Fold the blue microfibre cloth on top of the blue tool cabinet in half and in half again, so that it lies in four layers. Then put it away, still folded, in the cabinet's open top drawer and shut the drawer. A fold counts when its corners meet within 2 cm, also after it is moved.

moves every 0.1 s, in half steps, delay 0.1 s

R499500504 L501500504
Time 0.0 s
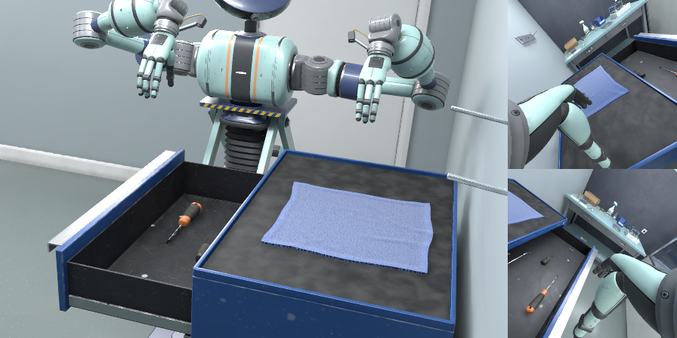C522 R449610650499600499471499404096t515488623i521606624m504606625r487607622e390588719 L577614635501600500529500596096t515512623i521394624m504394625r487393622e635615701

Lm500502500
R502498502 Li498500500m500519499r500511501
Li496500500m500544485r500542494
Li495500500m502555462r502564467
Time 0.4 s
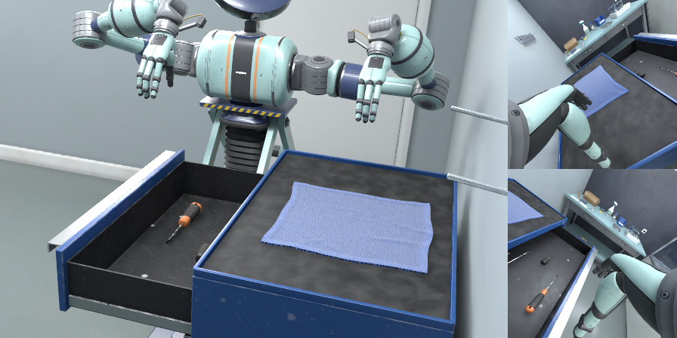C522 R449610650500600499471499404096t515488623i521606624m504606625r487607622e390588719 L577614635501600500529500596096t515512623i520394624m504406625r487400622e636615701

Lm502542456r503552448
Li498500500m502518468r503524455
Lr501503475
Lm500501494r500500492
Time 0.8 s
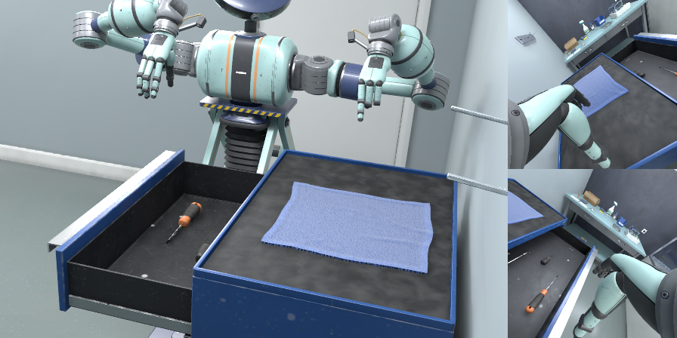C522 R449610650500600499471499404096t515488623i521606624m504606625r487607622e390588719 L577614635501600500529500596071t515512623i516395624m506456580r490460572e636615701

Li499500500m500500496r500500496
L494502497500494500500t500497501i500504501
L484510489500486500500t500493501i500507501
L469518480500478500500t500490501i500510501
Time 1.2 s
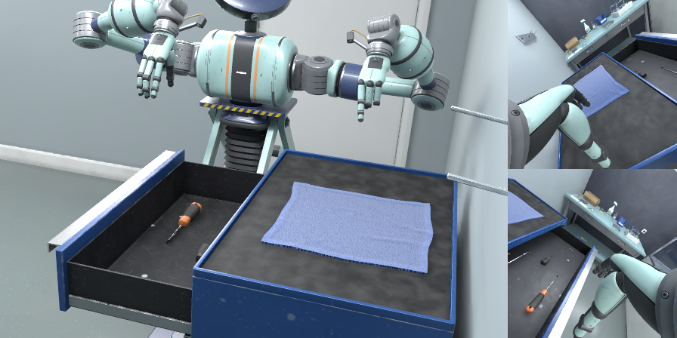C522 R449610650499600499471499404096t515488623i521606624m504606625r487607622e390588719 L575615634501600500524500597067t515509624i515399625m506456575r490460566e634616698

L460524473498472500500t500489500i500510500
L457526470498468500500t500489500i500510500
L455526470500466500500t500489500i500510500
L455526470500466500500t500489500i500510500
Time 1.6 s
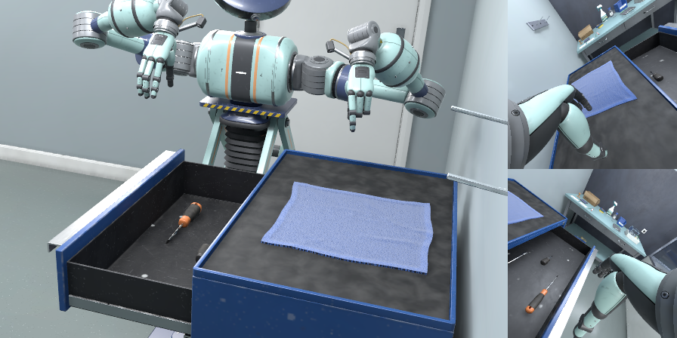C522 R449610650499600499471499404096t515488623i521606624m504606625r487607622e390588719 L567620628501600500505500600049t515497624i515410625m506456575r490460566e629618690

L455526470498466500500t500489500i500511500e442504437
L455526470498464500500t500495500i500505500e445492443
R501498504e504510491 L457524470498464500500t500497500i500505500e444484449
Re504508491 L455524470498466500500t500497500e441482453
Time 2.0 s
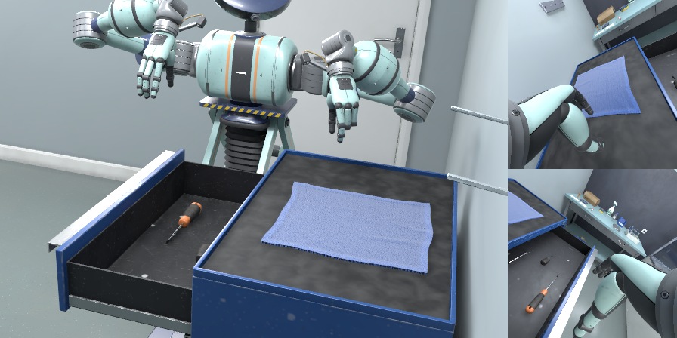C522 R449610650499600499471499404096t515488623i521606624m504606625r487607622e390588719 L558625620501600500479500598033t515487624i515421625m506456575r490460566e619618678

L455526470500466500500e443478455
L462522475500472500500t500499500e448478462
L471516481498478500500t500493499i500508499m500500498r500499499e455482470
L484508489498486500500t500499500i500501500m500501500r500499500e465490478
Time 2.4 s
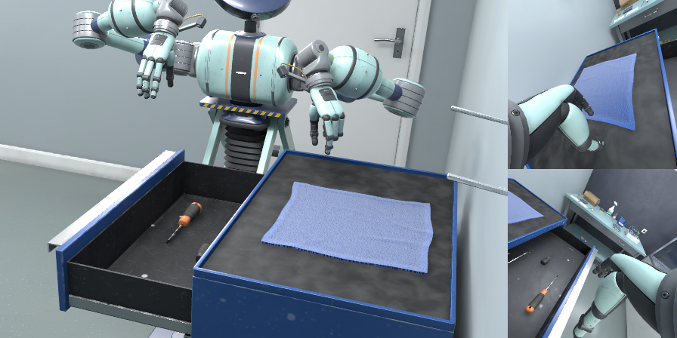C522 R448610650500600499471499404096t515488623i521606624m504606625r487607622e390588719 L548631613501600500456501590028t515483624i515425625m506456574r490460566e608612670

Lt500495500i500504500m500500499e478498486
Lt500502501i500496501m500500501r500500501
hold
hold
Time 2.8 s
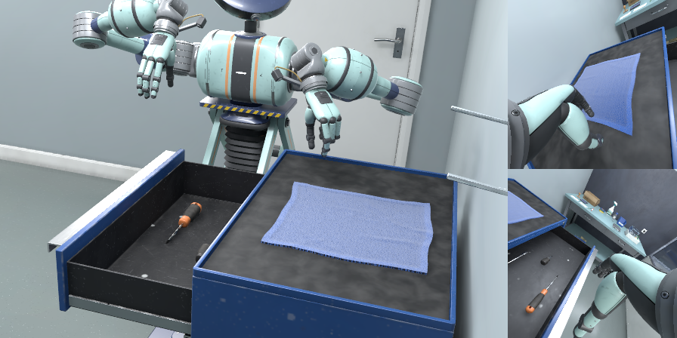C522 R449610650499600499471499404096t515488623i521606624m504606625r487607622e390588719 L548632612501600499453501589026t515482625i515425626m506456574r490459566e607611669

Lt500501500
hold
L501496506
hold
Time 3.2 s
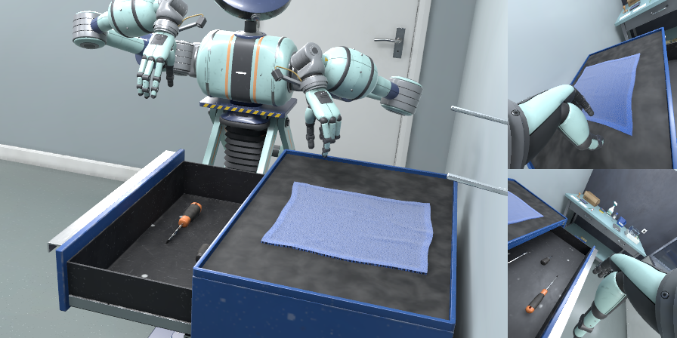C522 R449610650500600499471499404096t515488623i521606624m504606625r487607622e390588719 L548632612501600499454501589028t515483625i515424626m506456574r490460566e607611669

hold
hold
L490512486e478500486
L481526468500500502500e467498480
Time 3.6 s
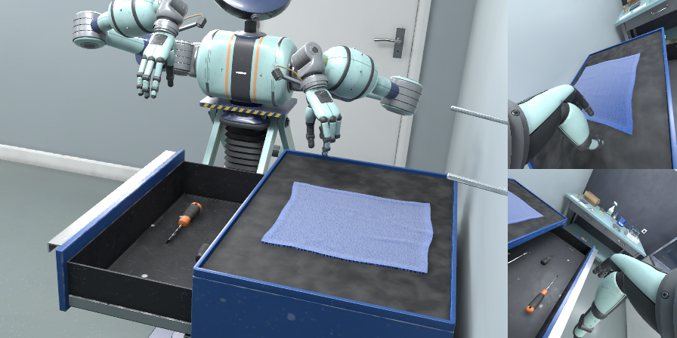C522 R449610650500600499471499404096t515488623i521606624m504606625r487607622e390588719 L548632612501600499454501589028t515483625i515424626m506456574r490460566e607611669

L472536452e458504474
L469544446e450510471
L475546457
L486542475
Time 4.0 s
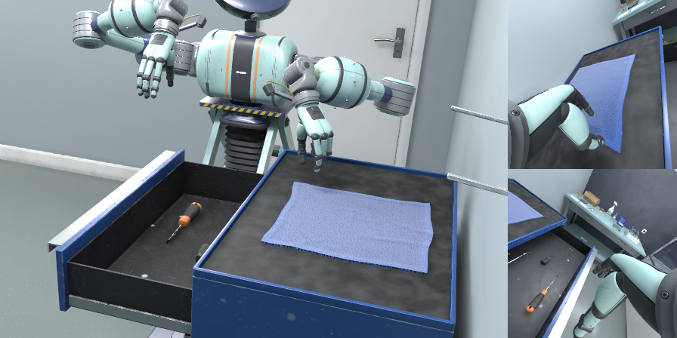C522 R449610650500600499471499404096t515488623i521606624m504606625r487607622e390588719 L542640602500600500454500589028t515483625i515424626m506456574r490460566e602611666

L494538491
L498534500
L499520504
hold
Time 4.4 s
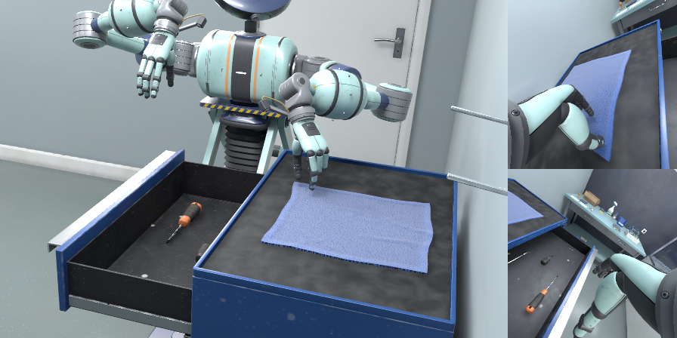C522 R449610650499600499471499404096t515488623i521606624m504606625r487607622e390588719 L540648599500600499454500589028t515483625i515424626m506456574r490460566e600614664

hold
L502498502
hold
L502500502
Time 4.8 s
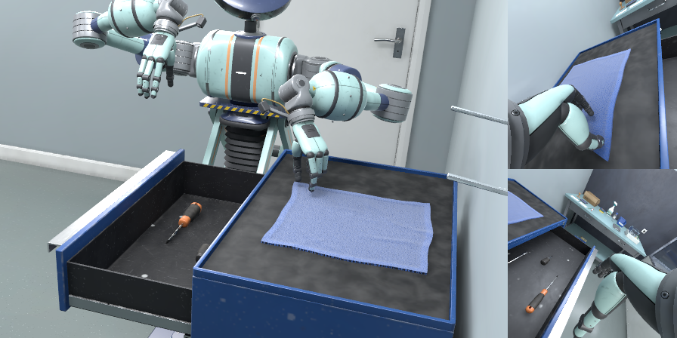C522 R449610650500600499471499404096t515488623i521606624m504606625r487607622e390588719 L540648599500600499454501589028t515483625i515424626m506456574r490460566e600615665

L501502504
L501504504
hold
L500502502
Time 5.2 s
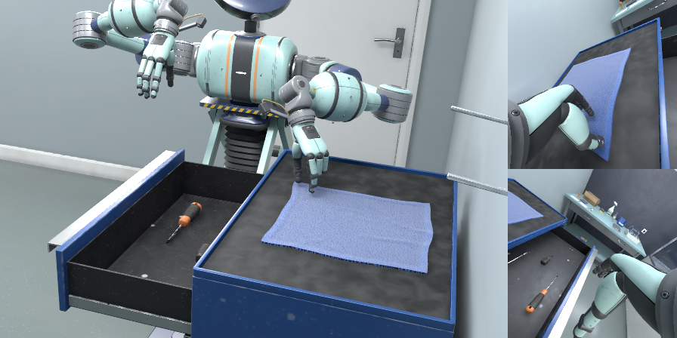C522 R449610650500600499471499404096t515488623i521606624m504606625r487607622e390588719 L540649599500600499454501589028t515483625i515424626m506456574r490460566e600615665

L500502502
hold
hold
hold
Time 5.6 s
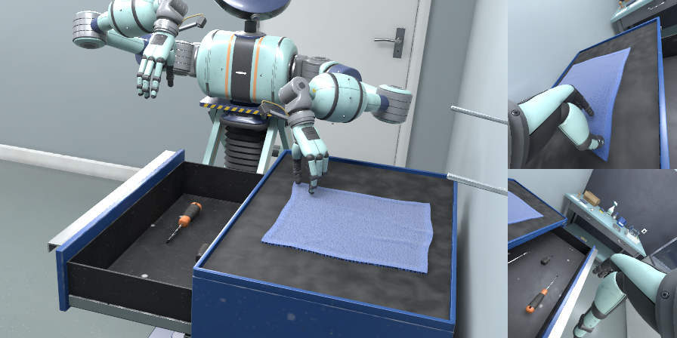C522 R449610650500600499471499404096t515488623i521606624m504606625r487607622e390588719 L540650599500600499454501589028t515483625i515424626m506456574r490460566e600615665

L501500504
L501502504
hold
L500502502
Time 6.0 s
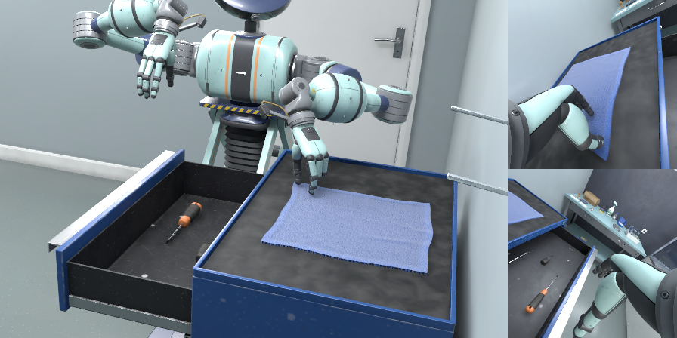C522 R449610650500600499471499404096t515488623i521606624m504606625r487607622e390588719 L540650599500600499454501589028t515483625i515424626m506456574r490460566e600616665

L500504502
hold
L501502504
hold
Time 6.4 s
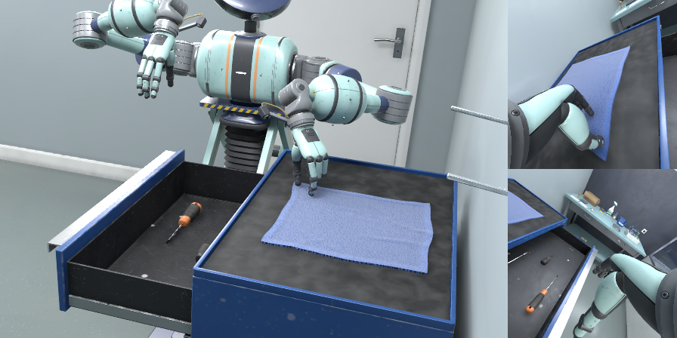C522 R449610650500600499471499404096t515488623i521606624m504606625r487607622e390588719 L540651599500600499454501589028t515483625i515424626m506456574r490460566e600616665

hold
hold
hold
L502502502i499500499
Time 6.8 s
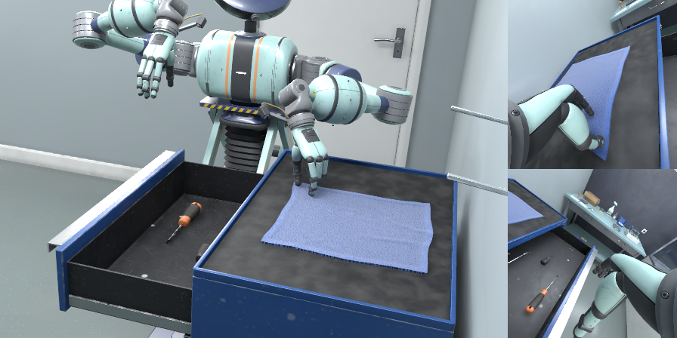C522 R449610650500600499471499404096t515488623i521606624m504606625r487607622e390588719 L540651599500600499454501589028t515482625i515423626m506456574r490460566e600616665

hold
Lt499501499
L499502504
hold
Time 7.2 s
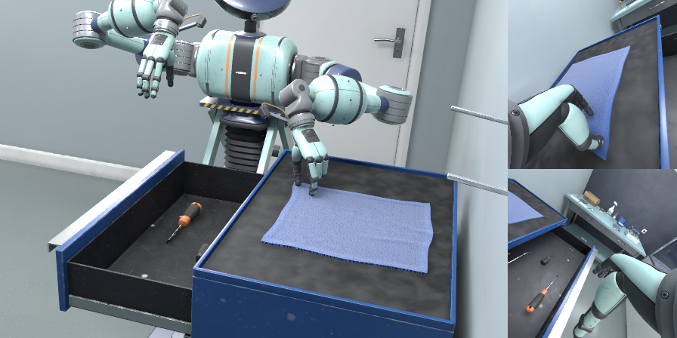C522 R449610650500600499471499404096t515488623i521606624m504606625r487607622e390588719 L540652599500600499454500589028t515483624i515423625m506456574r490460566e600616665

L502502502i500500501
Lt500497500i500503500
Lt501493500i501507500m500500498r500500498
Lt501489499i501510498m500500497r500500497
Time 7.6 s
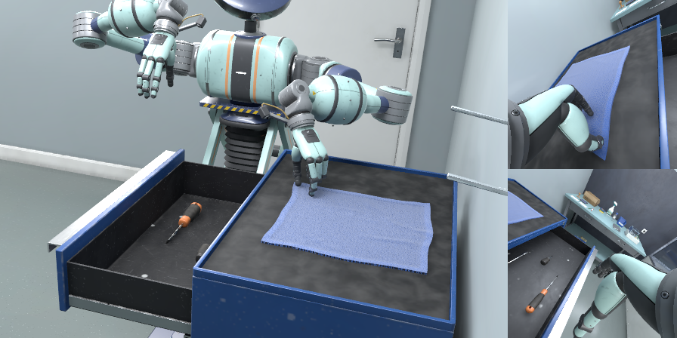C522 R449610650500600499471499404096t515488623i521606624m504606625r487607622e390588719 L540652599500600499454501589027t515482624i515424625m506456574r490460566e600616665

Lt501492499i501507499m500500497
Lt500496500m500500497r500500497
L500500510t500501501i500500501m500500497r500500497
L505502529i500499501m500500497
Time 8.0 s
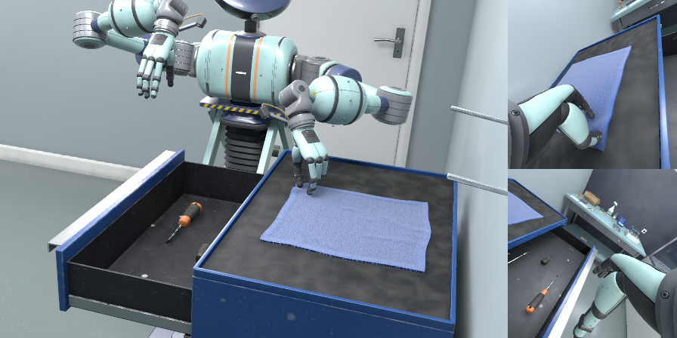C522 R449610650500600499471499404096t515488623i521606624m504606625r487607622e390588719 L540652599500600499454501589015t516474623i516431624m506456570r490459562e600616665

L508502546m500500499r500499499
L510502557m500500501r500500501
L512502559m500500502
L512502559m500500502r500500502
